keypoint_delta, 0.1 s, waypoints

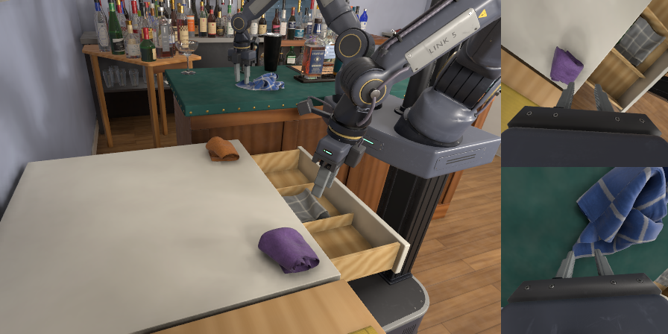R -20 350 1364, 4 100 5, 80 0 -60, 38. L 164 354 562, -14 98 10, 59 0 81, 38. Base. Camera 1301, 2 49 87, 100 -4 0

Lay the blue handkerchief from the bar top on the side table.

R499506499501499502501499503 L500499499501500501500501501 B500500500
